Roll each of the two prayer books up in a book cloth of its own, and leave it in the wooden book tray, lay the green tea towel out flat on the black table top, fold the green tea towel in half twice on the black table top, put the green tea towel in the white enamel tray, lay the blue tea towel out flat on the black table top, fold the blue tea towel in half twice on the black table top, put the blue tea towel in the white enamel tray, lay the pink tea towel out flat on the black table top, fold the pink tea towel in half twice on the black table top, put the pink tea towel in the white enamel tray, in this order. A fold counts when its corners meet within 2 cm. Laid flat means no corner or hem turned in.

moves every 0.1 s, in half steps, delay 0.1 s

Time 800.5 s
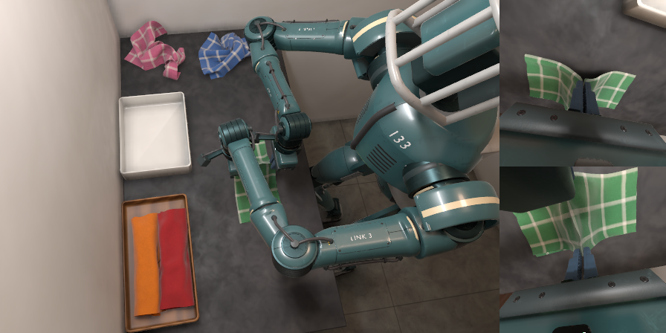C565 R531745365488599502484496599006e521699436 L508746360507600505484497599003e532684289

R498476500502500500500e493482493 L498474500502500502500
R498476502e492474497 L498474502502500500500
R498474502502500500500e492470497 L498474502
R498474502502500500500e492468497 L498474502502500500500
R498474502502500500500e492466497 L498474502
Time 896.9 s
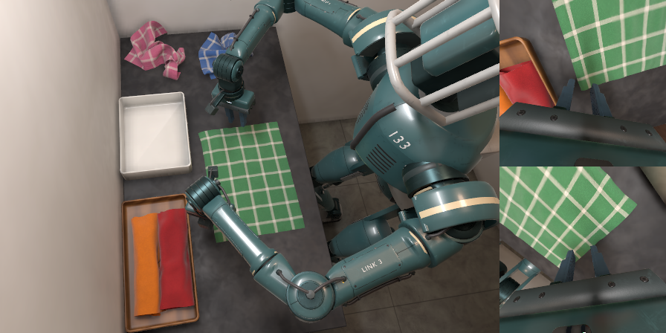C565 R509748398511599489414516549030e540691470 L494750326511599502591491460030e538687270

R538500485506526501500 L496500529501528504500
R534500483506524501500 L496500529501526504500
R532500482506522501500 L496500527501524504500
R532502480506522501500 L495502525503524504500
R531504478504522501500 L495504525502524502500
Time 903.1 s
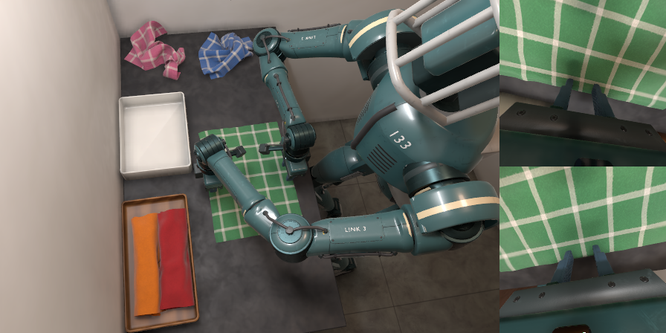C565 R544764367499600500480500598033e528713440 L489765357500600501519501402033e533694298

hold
R498506502500500500495 L502508500500500500495
hold
hold
hold
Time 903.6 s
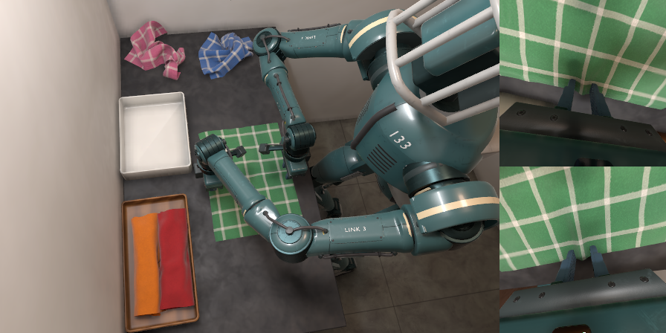C565 R544764367499600500480500598028e528713440 L489765357500600501519501402028e533694298

R500508500502500500495 L500508500502500498495
hold
R500506502
hold
R500506502500500500494 L500510500500500500494
hold
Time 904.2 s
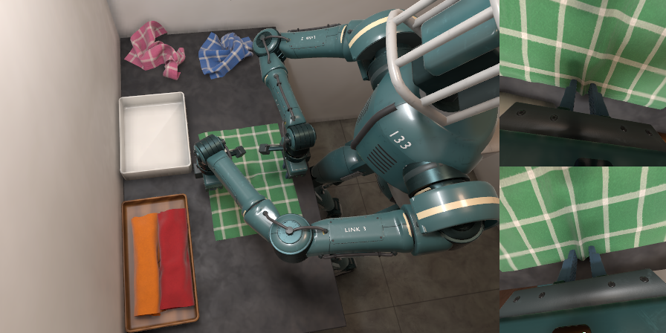C565 R544764367499600500480500598019e528713440 L489765357501600501519501402020e533694298

L502508500
hold
R500508500500500498495 L502508500500500500495
hold
R498506502
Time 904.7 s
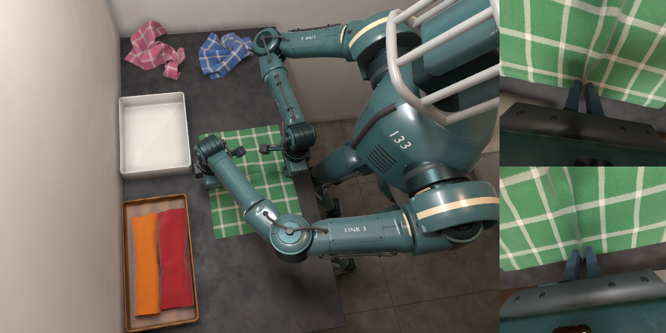C565 R544764367499600500481500598012e528713440 L489765357500600501519501402013e533694297

hold
R500506500502500500494 L500508500500500498494
R500506500502500500494 L500508500500500498494
R500506502500500500500
R498506502500500500495 L502510500502500500495
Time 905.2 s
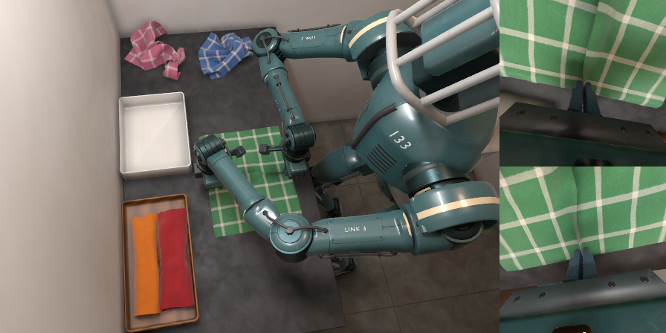C565 R544764367499600500481500598002e528713439 L489765357500600501519501402003e533694298

hold
L502508500
R500508502
hold
hold
R498506502
L502510500
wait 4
R500504502500502500500 L502506500498502498500
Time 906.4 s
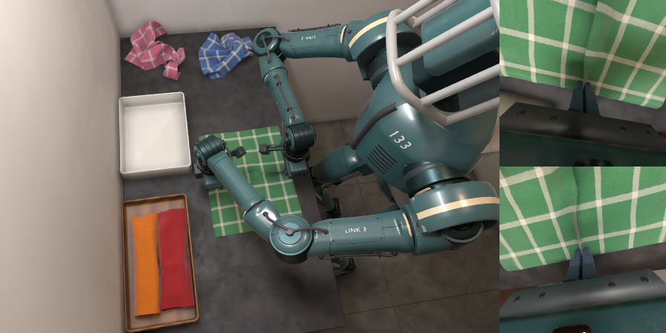C565 R544764367499600500481500598002e528713440 L489765357500600501519501402003e533694297

R500500502500504500500 L502504500496504499500
R498496502 L502500500
R498490500 L500496500
R500484500 L500488500
R500482500 L500482500
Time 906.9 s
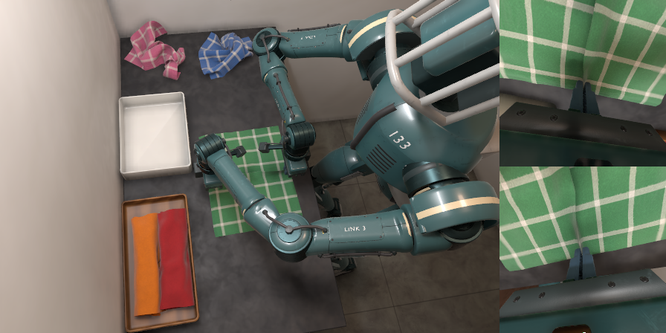C565 R544762367499600500482500598002e528712440 L489764357501600500517500402003e533693298

R500480498 L500478498500500498500
R500476498 L498474500
R498470500 L498470500
R498466500 L498468500
R498466500 L498466498
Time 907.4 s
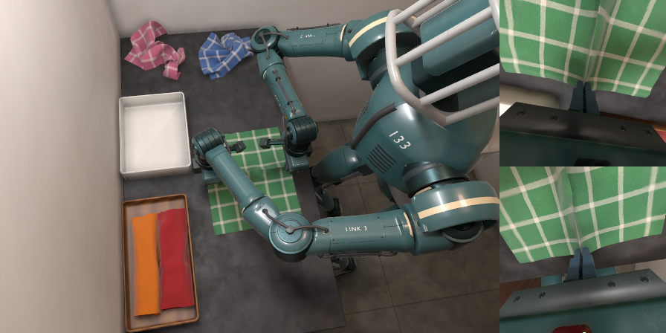C565 R543754367499600500482500598002e526710439 L489756357501600500517499402003e532689297

R498464500 L498464500
R498464500500500502500e483468494 L498462500
R498464500e479456493 L500464498500498498500
R498466500e483462496 L498466498
R498466500e488472498 L498466498
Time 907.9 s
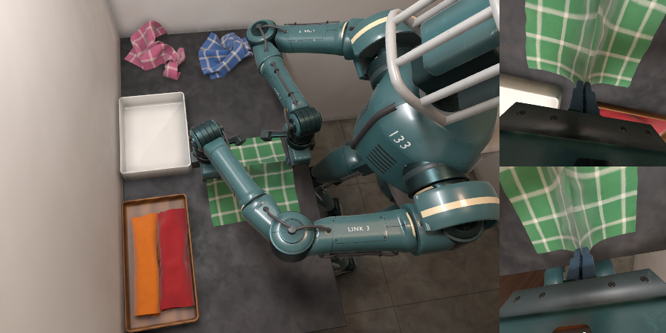C565 R543745367498600500482500598002e522702437 L489747356502600500518499402003e532684296

R496466501500498500500e488466498 L498464500
R496464501e486456498 L498464498500498500500
R496462503500498502500e488458500 L497462496
R494460503e492468499 L497460496500496498500
R494460503500496502500e490458503 L497458496500496498500
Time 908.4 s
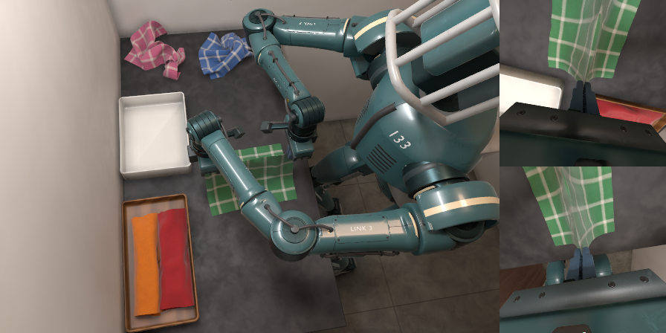C565 R542734367497600500480500598002e519692437 L488735356503600500520499402003e531679295

R494460503500494502500e491450505 L497460496500496498500
R495460505498494502500e497460506 L497460492500494500500
R495462505498494500500e499470510 L497462492502494500500
R495468507500494500500 L499466492502494498500
R495472507500492502500 L499472492500492498500
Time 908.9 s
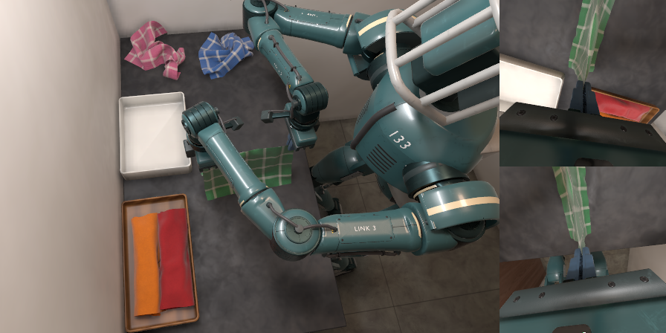C565 R541724369496600499475500597002e518682439 L487726354504600501525500403003e531674294

R495478507500492502500 L499478492500492500500
R497482506500492500500 L501482492500492500500
R495488509500490500500 L503488492500488500500
R496492513500488500500 L505492489498486500500
R496494515498484500500 L508494485498484498500
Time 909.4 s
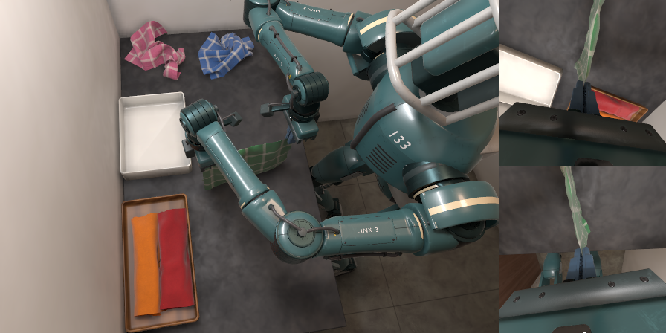C565 R539720371495600498465500594002e519679442 L488721351504600500535499407003e532672292

R494494517498480500500 L510496483498482498500
R495496519498478498500 L511496480498478498500
R493496521497476496500 L515494478496474499500
R491496523495472497500 L517494477496474499500
R491496523496472499500 L519496477498472498500
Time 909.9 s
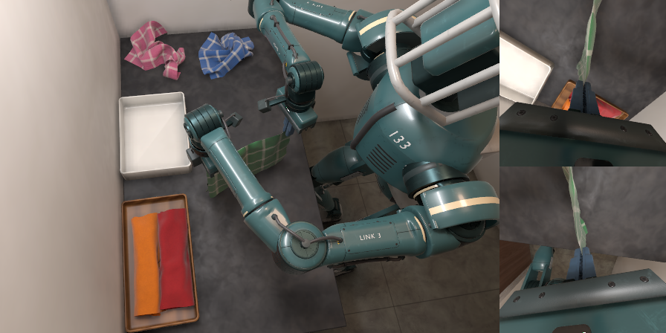C565 R538718376498600494447503584002e523680451 L491720346505600499553496415003e533671286

R489496522496472499500 L523498477497470496500
R487496520495470497500 L525496476495470497500
R487498522495470497500 L525496478495472497500
R487498520497472496500 L526498480495472495500
R488498518497474496500 L526500482497474494500
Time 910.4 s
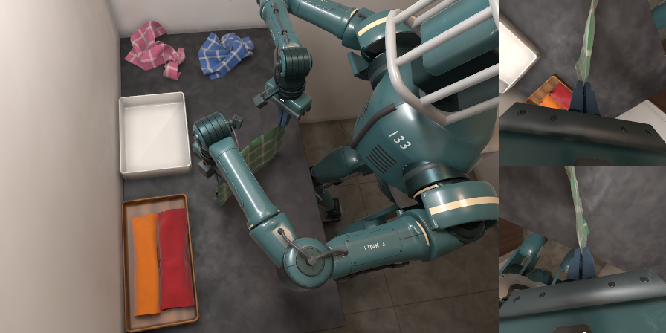C565 R534718382502600491426508567002e529681460 L498719340509600497574491433003e534670279

R488500516497474496500 L526500484497474496500
R490500514495476497500 L529500488497476496500
R494500513497476494500 L531500490497476494500
R496500513497476494500 L535500489497476494500
R496500515497476494500 L539500489497476494500
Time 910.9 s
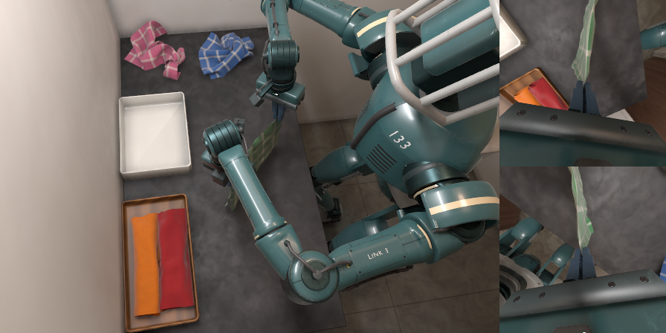C565 R532717386509599489413513548002e532683464 L506719337514599497587486452003e536671273

R500500514497476494500 L545500492497476492500
R504500512497474494500 L548500493497474492500
R504500512497474492500 L550500495497474492500
R506500511497476492500 L552500497499474492500
R507500509499476492500 L552500499499476492500
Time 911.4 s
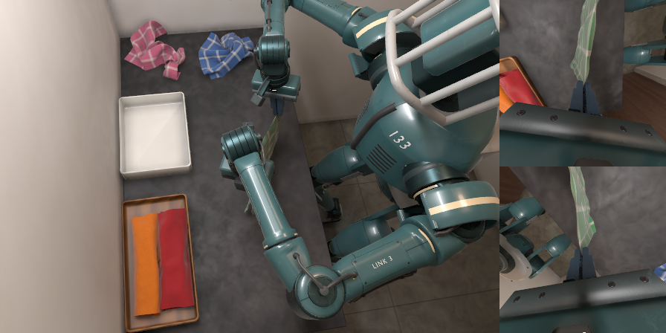C565 R533717390519598490405521523002e535684467 L521719335522598499595479477003e539672267

R507500507499476492500 L552500499499476492500
R507500507499478492500 L550500499499478492500
R507500507499478492500 L548500499499478492500
R507500505499480494500 L547500502499480492500
R508500503499482494500 L543500502499482494500
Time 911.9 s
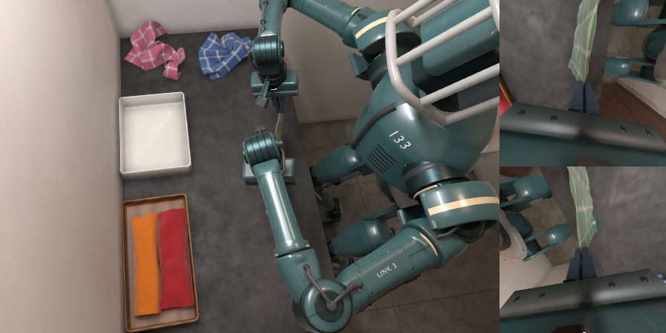C565 R535717392526596493404527505002e534685466 L533719335528596502596472495003e541673262

R506500501499484494500 L537500503501484494500
R504500501499486496500 L533500504501486496500
R504500501501488496500 L527500502501488496500
R504500501502490498500 L520500501499492496500e503494495
L510500501500496498500
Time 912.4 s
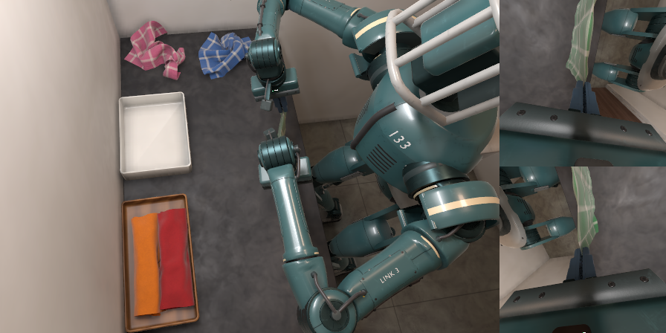C565 R536717392531595497405531493002e533686464 L542719336531595506595468507003e543673259

hold
L500500500
hold
hold
hold
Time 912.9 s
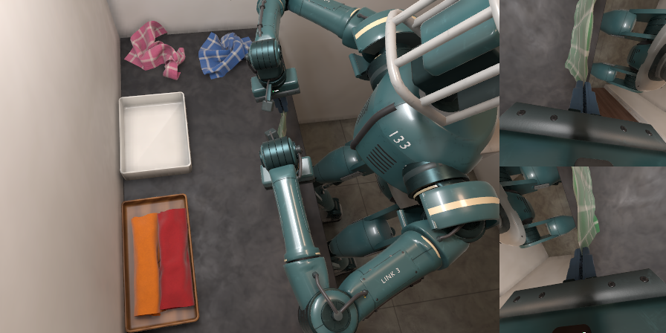C565 R536717392531595497405530493002e533686464 L542719336531595506595468507003e543673259

hold
hold
hold
hold
hold
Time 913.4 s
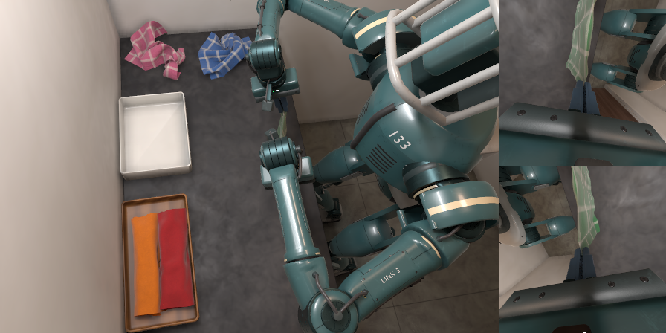C565 R536717392531595497405530493002e533686464 L542719336531595506595468507003e543673259

hold
hold
hold
hold
hold
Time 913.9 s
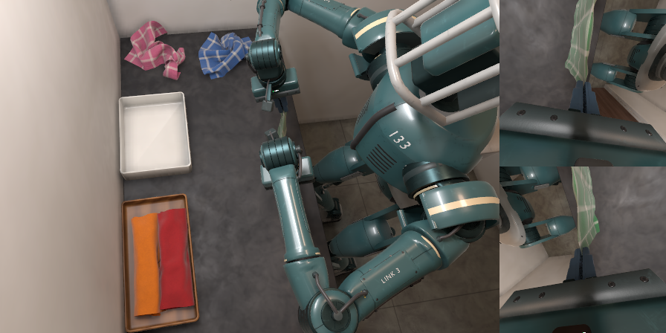C565 R536717392531595497405530493002e533686464 L542719336531595506595468507003e543673259

hold
hold
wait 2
R510498503499500496500 L510496501500498498500
R523496503499498492500 L523494503499498496500
R531496504501498492500 L533496504499498494500
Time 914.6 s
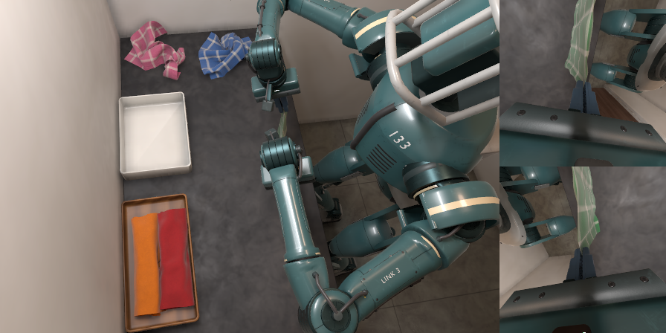C565 R538717392533594497406533492002e533686465 L544718336532594506594467508003e543672259

R535498505501498490500 L539500505501498492500
R539500507500496488500 L545502506500496488500
R544502508500496488500 L549502507500496488500
R545502508500496488500e510498511 L553500507502496488500
R545500508502496488500 L553500507502496488500
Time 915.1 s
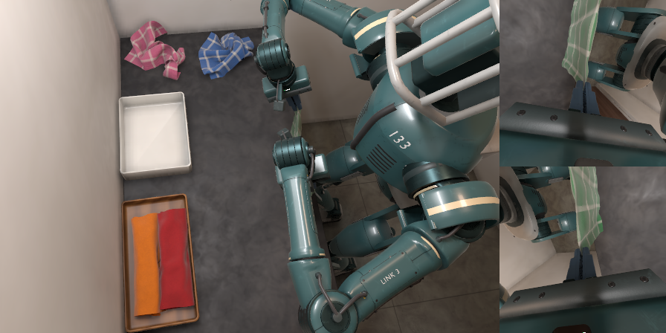C565 R548717394542591499409541490002e535686467 L555719337540591508591459510003e544674259

R545500506502496486500 L551502507502496486500
R543502506502498486500 L549504507502498486500
R541502506500498488500 L545502506502498488500
R535502505500498488500 L541502506502498488500
R527502504503498490500 L533502506501498490500
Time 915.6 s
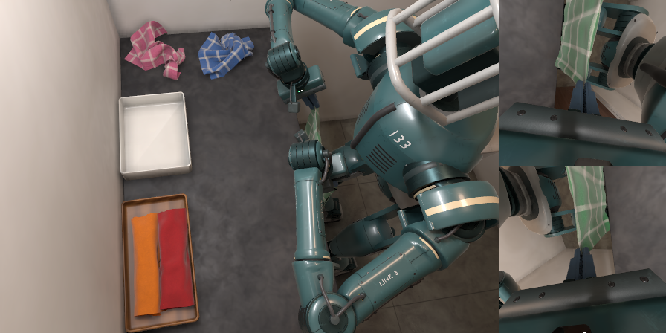C565 R561718396553585502416553488002e537688468 L570719339551585511584448512003e544678258

R523502503503498490500 L525504503501498490500
R519508504501498492500 L516510502501500492500
R512516502499500494500 L512516502501500494500
R508524503501500494500 L510524503501500494500
R510534501501500494500 L510534501501500494500
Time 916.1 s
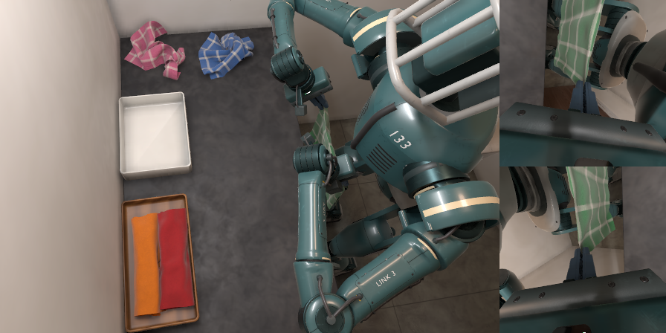C565 R565720397558581503420558488002e538691468 L574722340557581512581442512003e544682258

R510542501501500496500 L508544499501500496500
R508548501499500496500 L508548501501500496500
R506552501499500496500 L506552501501500496500e505526503
R506556501501500496500 L504556501499500496500
R508556501501500496500 L504556501499500496500
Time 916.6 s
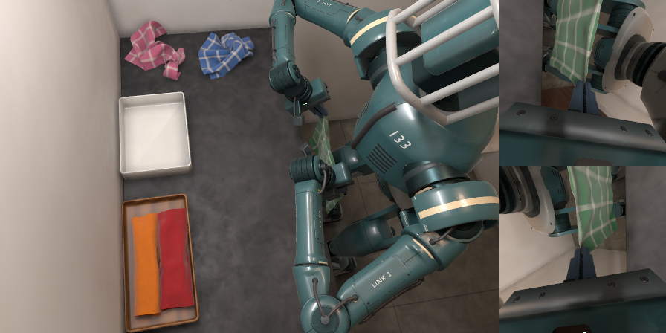C565 R567733397562578504423562489002e541697469 L576734340561578512578438511003e546690258

R506552501499500496500 L506554501501500496500
R504548501499500496500 L504550499501500496500
R504546501501500496500 L504544499501500496500
R502538500501500496500 L502536500499500496500
R500528500501500496500 L502530500499500494500
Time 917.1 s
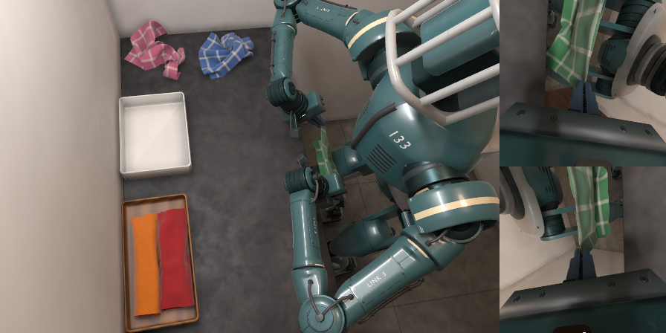C565 R568747397566575505426566489002e543703469 L578749341564575513575434511003e548698259

R498520500501500494500 L498522498501500494500
R496516499501500494500e495502495 L494516499501500494500
R490514497501500492500 L490514497501500492500
R486512498501500492500 L486512498501500492500
R482510498501500492500 L481510496501500492500
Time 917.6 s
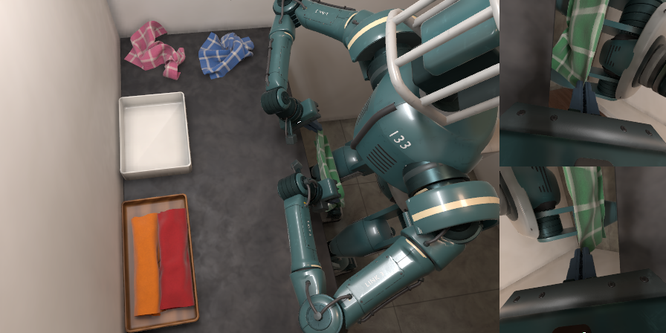C565 R566752397571570505430571490002e542705467 L576753340569571514570429510003e549702259

R477510497501500494500 L479508497501500492500
R475510495501500494500 L475508497501500492500
R475508495501500494500 L473508498501500494500
R473506498501500496500 L473508496
R473506498500500498500 L475506495500500498500
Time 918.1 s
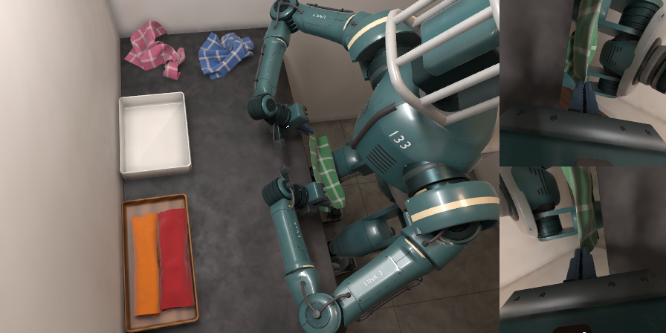C565 R560754396575566506435575491002e540706463 L570756339574566514566425510003e548703260

R471506496500500498500 L473506496
R469506496 L469506496
R465506495 L465504495
R461506493 L461504493
R457506494 L457504494
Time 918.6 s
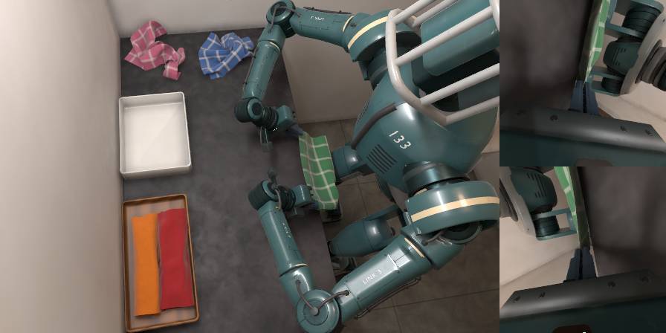C565 R551756395576565506436576490002e537707460 L560757338574566514565425510003e547703262

R455506492 L453504494
R451504493 L451504493
R449504493 L450504491
R449504493e474486475 L449504493
R447504493e470476474 L447504493
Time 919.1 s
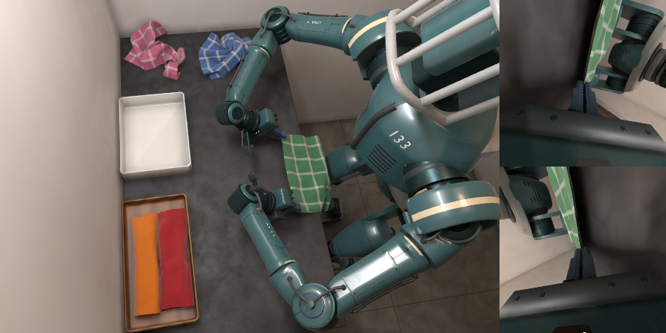C565 R539757393576565505436576490002e532706453 L548758336574566514565425510003e544702266

R445504493500500502500e472482470 L446504491
R445504493e476484469 L446504491500500500500
R447504493e473482465 L448502491
R449504493e475484465 L449502493
R451504493e479486467 L451504493
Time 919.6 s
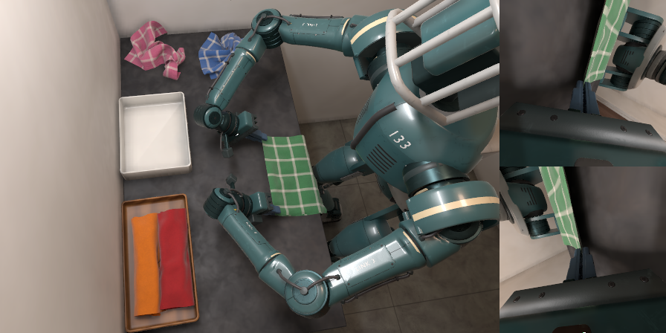C565 R523758390576565505435576490002e525702444 L532759334574566514565425509003e541701273

R453502494e479482465 L455502494
R457502494e481486464 L459502494
R461504495 L461502493500500500500
R465504495 L465502495
R469502496 L471502496
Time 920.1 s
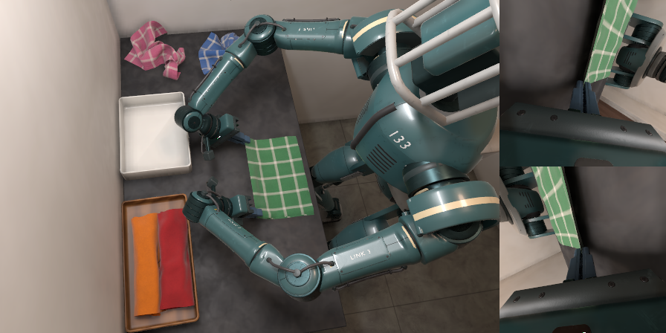C565 R511759389576565505435576490002e521699435 L520760332574566515565425509003e538700282

R475500497 L477502497
R482500498 L481502496
hold
R498500498
R500500500502500500500 L500500500
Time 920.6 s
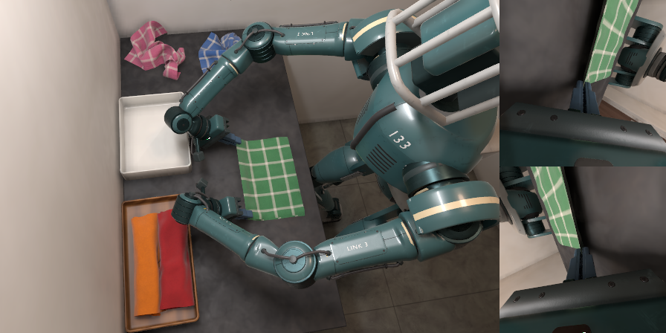C565 R507759388576565505435576490002e520699431 L517760331574566514565425509003e537700285

hold
L500500500500500498500
hold
hold
hold
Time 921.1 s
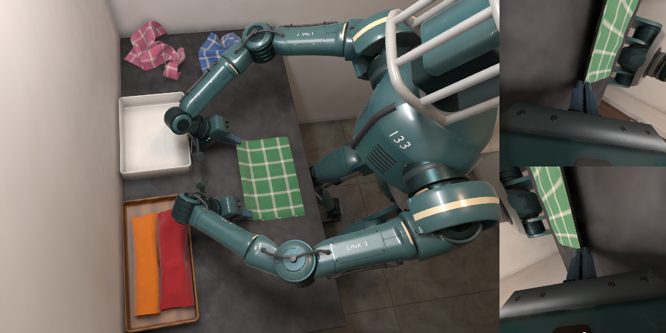C565 R507759388576565506435576491002e520699431 L517760331574566514565424510003e537700286

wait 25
R496502501 L498502500
R494504499500498502500 L494504501
R492506499 L492504499
R492506499 L492506497
R492508499500500502500 L492506499
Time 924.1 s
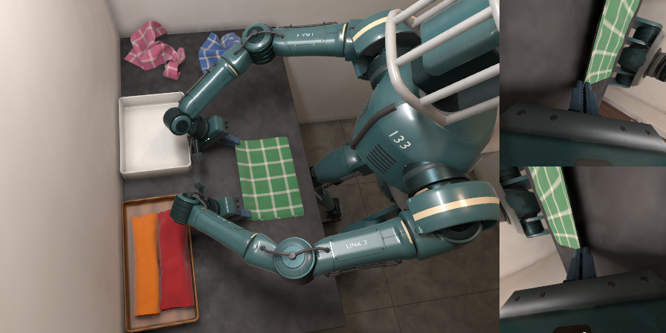C565 R506760388575566506435575490002e519700429 L515761331574566515565425510003e536701288

R492508499 L494506499498500500500
R492504499 L494504499498500502500
R496502499500500502510 L494504499500500502510
R498502500500500502506 L496502501500500502506
R498500500500500500505 L500500500500500502506
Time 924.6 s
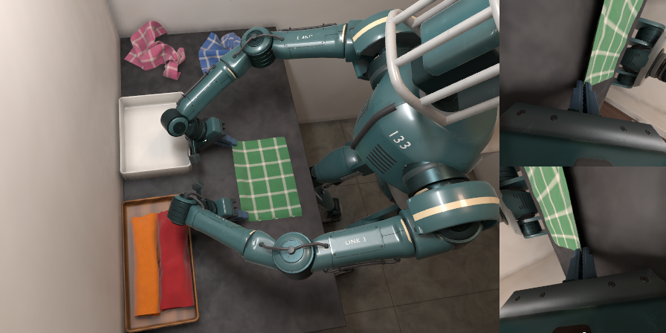C565 R504761388574567506434574490011e519700428 L513762331573566514566425510011e536701290

R498498500500500500500 L500498500
R500498498500500502508
L498498500
R500498500498500502500 L498498500498500502503
R496496501498500502500 L498496500
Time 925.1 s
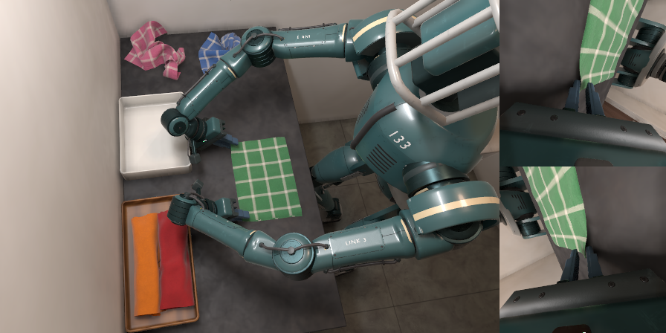C565 R504761388573568506433574490015e519700428 L513762331573567514566426510016e536700289

R494496499500500502500 L496496499501500504500
R492498499501500504500 L492498497501498504500
R490498499499500504500 L490498497499498504500
R488496498499500504500 L488496500499500504500
R486496498499500506500 L486496498499502506500
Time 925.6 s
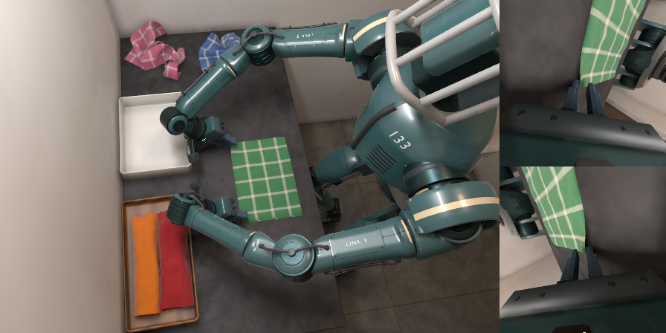C565 R501760387571570506430571490015e519699428 L511761331570570514569429511016e536699289

R486496498499500506500 L486496498499500506500
R488494498499500506500 L488494498499500506500
R488494498499500508500 L488494498499500506500
R490494499499500508503 L490494497499500508503
R492490499499500510500 L492490499499500510500
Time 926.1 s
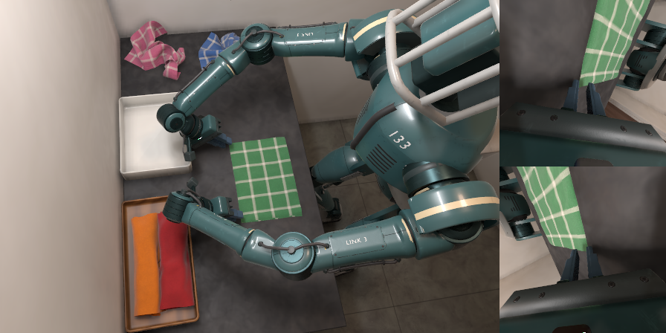C565 R498758387566575505426566489018e518697429 L507760330565575513574434512019e535697288

R494486499498500512500 L492486499500500512500
R494484499498500514500 L494482501498500516500
R494482501498500516504 L494480501496500519503
R496478499497500519500e502474532 L494478499497500519500
R496478499496500517500 L496478499498500516500
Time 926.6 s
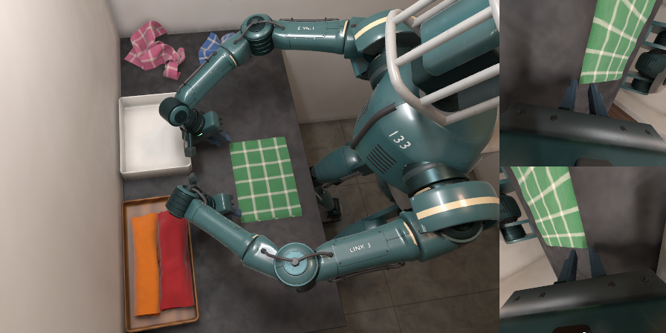C565 R496754387556583504418556488022e519692436 L506755330555583511582444513022e536691280

R498484500498500514500 L498484498498500514500
R498488500499500510500 L498488500499500510500
R498492500 L498492502
L498498500500500502503
R500500500500500500500
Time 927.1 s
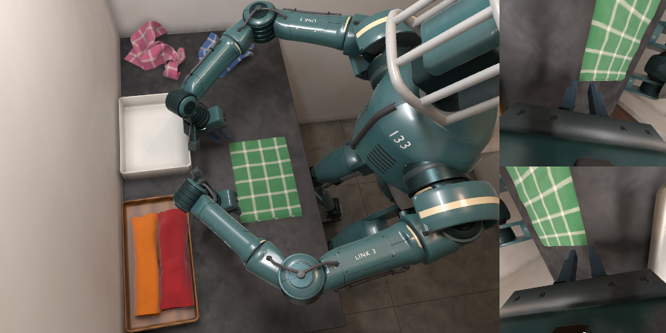C565 R496751386547588503413547487022e519689439 L505752330546588510587452513025e536689276

hold
hold
hold
R508500501503506504503 L500500502502504502500
R518500500505512507500 L499498506505510505500
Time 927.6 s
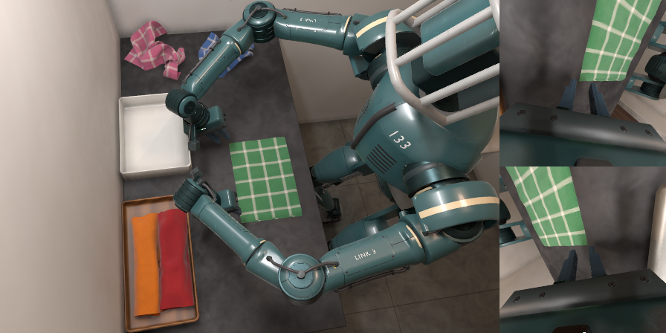C565 R497751386546589502412546489025e520689440 L505752330546588510587453512025e536689276

R527498502507516509500 L499498508505516507500
R531496502508520511500 L499498508505520509503
R534496501508522513500 L499498510507522509500
R539496503510524513504 L498496512508524511500
R543496502510528515500 L498498512508526511500
